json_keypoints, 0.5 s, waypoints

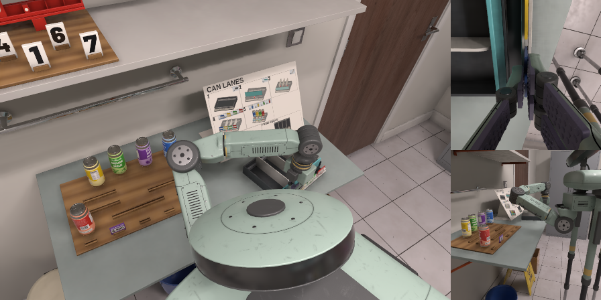R 301 -412 58, 0 0 -100, -100 4 0, 2. Base. Camera 20 252 948, 47 -51 -72, -71 -71 4
{"arm": {"points": [300.9, -411.7, 177.8, 311.6, -412.2, 57.8, 289.5, -411.4, 57.8]}, "base": [0.0, 0.0, 0.000]}

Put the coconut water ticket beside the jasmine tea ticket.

{"arm": {"points": [300.7, -411.7, 164.8, 310.5, -412.2, 44.8, 290.5, -411.5, 44.8]}}
